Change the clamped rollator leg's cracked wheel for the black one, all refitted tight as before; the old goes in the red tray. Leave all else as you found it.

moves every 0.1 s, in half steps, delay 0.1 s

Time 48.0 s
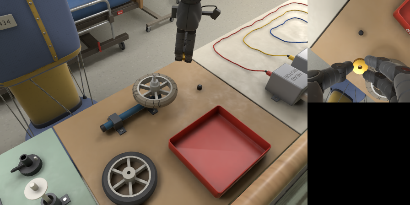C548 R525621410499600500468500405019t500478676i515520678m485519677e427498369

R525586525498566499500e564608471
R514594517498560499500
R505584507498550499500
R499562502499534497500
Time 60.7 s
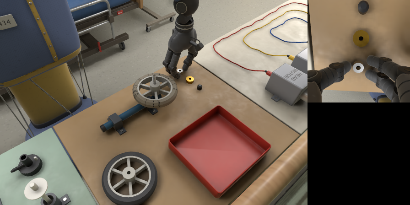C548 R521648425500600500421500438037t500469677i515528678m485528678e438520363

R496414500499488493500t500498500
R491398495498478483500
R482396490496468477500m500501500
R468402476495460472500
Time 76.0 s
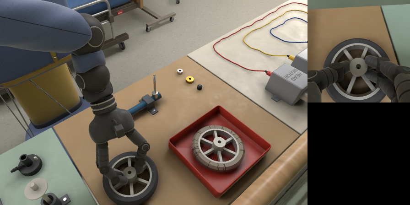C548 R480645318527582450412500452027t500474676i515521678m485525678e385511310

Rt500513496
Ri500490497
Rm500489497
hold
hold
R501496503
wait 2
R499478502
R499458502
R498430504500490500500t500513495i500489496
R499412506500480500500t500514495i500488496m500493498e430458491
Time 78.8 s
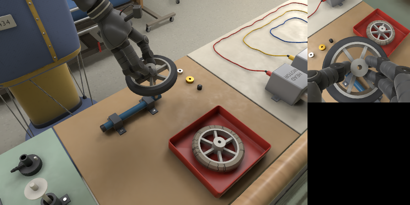C548 R494606381556582492488499401024t500475676i515521678m485521677e374492319

R508518539503488499500
R504526518
R502520505500498500500
hold
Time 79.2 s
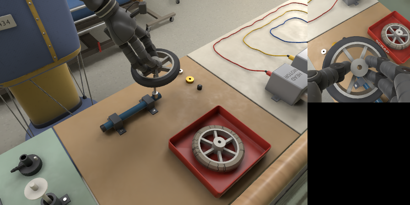C548 R496610388557582497495500400024t500475676i515521678m485521677e378495318

hold
hold
R499498502498500504500
R501498503493500508500
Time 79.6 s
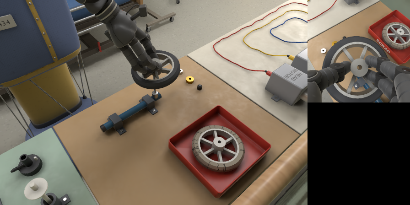C548 R496611388557582497495500400024t500475676i515521678m485521677e379494319

R503498504492500510500
R502498505492500510500
R501500503492502511500
R501500503492502511500
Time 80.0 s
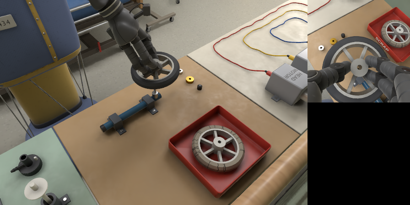C548 R496611388551586493496494400024t500475676i515521678m485521677e383491325

R502506505493500508500
R501510503
R499514502499500502500
R499514502499500502500e509506500
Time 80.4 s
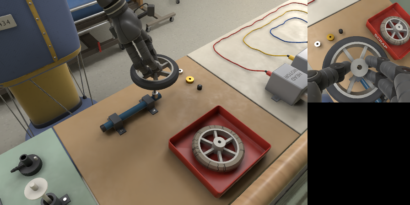C548 R496613388547588490496491401024t500475676i515521678m485521677e386491327

R501508503e506502501
Re501502498
Ri500482493
hold
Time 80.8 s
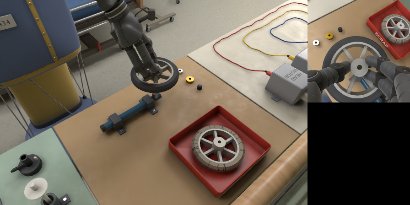C548 R496615388547588490496490401024t500475676i515521678m485521677e387491328

R499500502
R499516502
R501532503
R501546503
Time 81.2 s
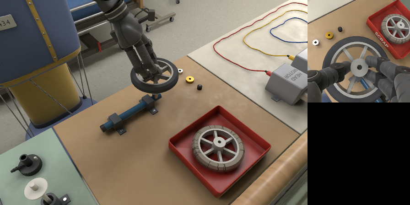C548 R496618388546588489496490401024t500475676i515521678m485521677e389493327

R500550504
R498548504e524528493
R498544504e522526494
R498534504e517522493
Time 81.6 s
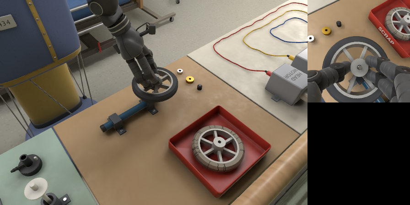C548 R496628388546588489496490401024t500475676i515521678m485521677e394498326

R499524502t500513496i500486495m500492498e511518492
R501510503t500505499i500495499m500497500
R501502503t500499500i500501500m500501500
Rt500498500i500502500m500502500
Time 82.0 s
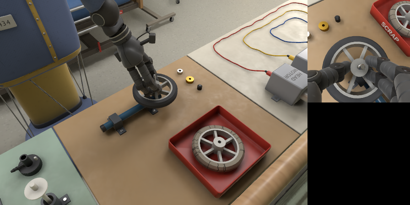C548 R496632388547588490496490401025t500474676i515522678m485522678e396500326

Rt500497500i500503500m500503500
Rt500496500i500504500m500504500
Rt500491500i500510500m500511500
Rt500491500
Rt500491500m500506500
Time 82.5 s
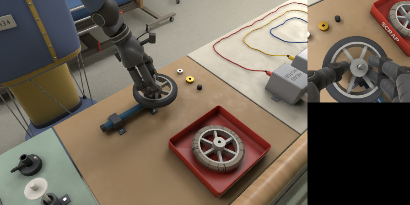C548 R496633388547588490496490401041t500467676i515530679m485530678e396500326

Rt500494500
hold
hold
hold
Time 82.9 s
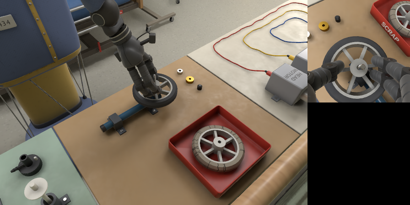C548 R496633388547588490496490401051t500460676i515534679m485533678e396500326

R496482503t500501500
R494460503t500501501
R491434504t500504500
R489420508t500504500
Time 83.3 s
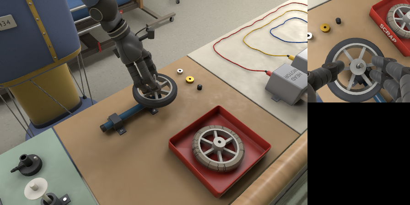C548 R495626388547588490496490401050t500461677i515534679m485533678e392496326

R491420509t500504500e458456509
R496432511502504501500t500503500i500495499m500496500e470464513
R512456525506508506500t500510500i500494499m500495500e498480520
R526478539509514509500t500505500
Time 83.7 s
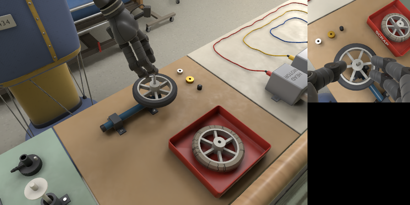C548 R494612390545589490493492401041t500467676i515530678m485531678e386488330

R543498558514522512500t500505500i500495500m500495500
R555508574517530514500t500503500i500496500m500495500
R562514582518534517500i500499500m500499500
R567516587517536519500t500509497i500495498m500494498
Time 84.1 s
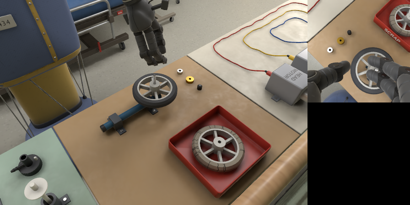C548 R504613404534594493474502403030t500473676i515526678m485526678e402492340

R565524586516540520500t500503499i500498499m500498499e602538576
R561536579515542522500t500508497i500493498m500493498
R555554571514546521500t500500501i500501501m500500501
R544572556513548523500t500496502i500502502m500502502
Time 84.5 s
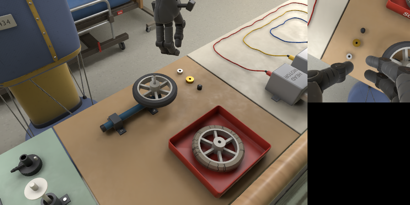C548 R517621421517599496445506417019t500480674i515521676m485521676e423501356

R530582537511544522500
R518580521508536518500t500496501
R507564508505526512500m500501500
R501544503502518508500
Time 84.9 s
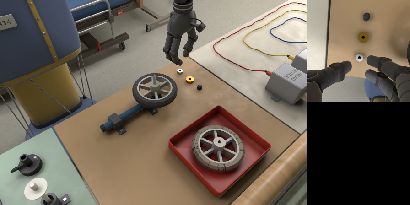C548 R521638426501600500424501435028t500474676i515524678m485524678e436517362

R498518499
R497504501500504500500
R497498501
hold
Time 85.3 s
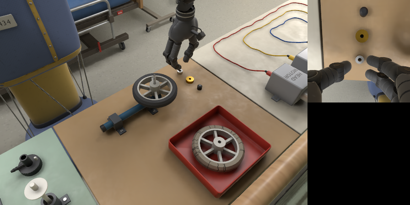C548 R521641426500600500421500439028t500474676i515525678m485524678e438520362

hold
hold
R498498499
R496498498
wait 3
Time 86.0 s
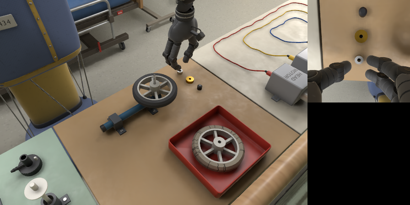C548 R521641426500600500421500438028t500474676i515525678m485524678e437520361

R499514502
R499528502
R499534502
R500528500
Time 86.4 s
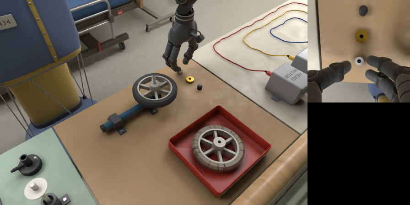C548 R521645426500600500421500438028t500474676i515525678m485524678e439523361

R499526502
R499522502
R497512501
hold
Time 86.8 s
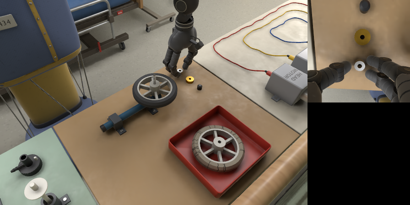C548 R521650426500600500421500438028t500474676i515524678m485524678e440526361

Rt500504500i500496500m500496500
Rt500505500i500495500m500495500
Ri500495500m500495500
Rt500505500i500495500m500495500
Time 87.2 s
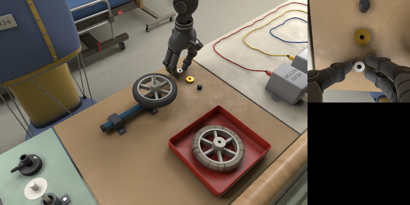C548 R521650426500600500421500438021t500478676i515521678m485521678e440526361

Rt500505500i500495500m500495500
Rt500505500i500495500m500495500
Rt500502500i500495500m500495500
Ri500499499m500499499
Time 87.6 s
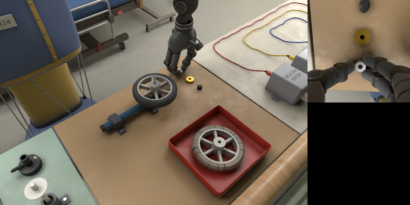C548 R521650426500600500421500438012t500482677i515516678m485516678e440526361

Rt500504498i500498498m500498498
Rt500507497i500496498m500496498
Rt500508497m500495498
hold
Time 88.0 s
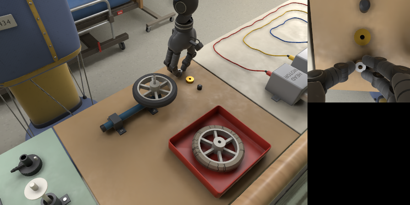C548 R521650426500600500421500438010t500483676i515515677m485516678e440526361

Rt500506498
Ri500495498m500494498
hold
R499496502
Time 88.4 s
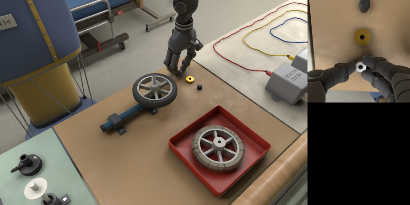C548 R521650426500600500421500438009t500484676i515515677m485515678e440526361

R499478502
R499456502
R498426499
R496402498
